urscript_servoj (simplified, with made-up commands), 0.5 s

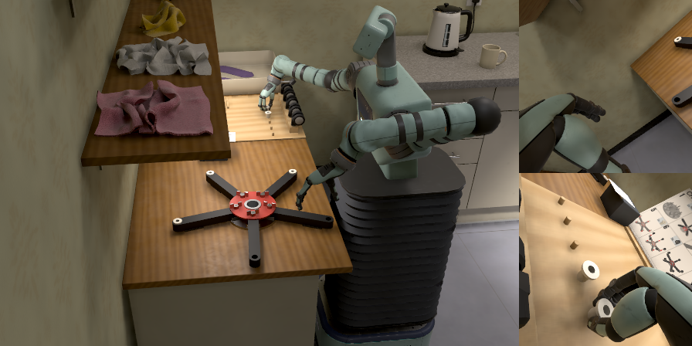R joints 8 62 30 53 119 -102 -48, 359 -659 26, 0 -1 -100, 82 58 -1, 11, tips 13 26 104, 20 50 105, 5 50 105. L joints 63 142 -57 125 -82 51 -172, 360 468 312, 0 0 -100, -98 -18 0, 81, tips 13 10 103, 18 -89 104, 3 -90 105. Torso joints 212. Base. Camera 624 1595 1123, -9 -84 -54, -99 10 0
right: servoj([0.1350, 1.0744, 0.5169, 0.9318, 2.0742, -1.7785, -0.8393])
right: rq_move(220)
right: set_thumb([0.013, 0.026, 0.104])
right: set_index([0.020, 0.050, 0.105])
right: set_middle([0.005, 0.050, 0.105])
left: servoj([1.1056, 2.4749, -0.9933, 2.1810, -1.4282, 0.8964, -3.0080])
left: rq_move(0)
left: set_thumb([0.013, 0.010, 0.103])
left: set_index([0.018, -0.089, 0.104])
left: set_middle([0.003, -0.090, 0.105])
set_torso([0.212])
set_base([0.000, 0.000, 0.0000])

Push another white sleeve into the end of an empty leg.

right: servoj([0.1194, 1.0959, 0.5253, 0.9589, 2.1009, -1.7965, -0.8031])
right: rq_move(255)
right: set_thumb([0.014, 0.035, 0.102])
right: set_index([0.019, 0.044, 0.104])
right: set_middle([0.005, 0.045, 0.103])
left: set_middle([0.003, -0.089, 0.105])
set_base([0.000, 0.000, -0.0002])
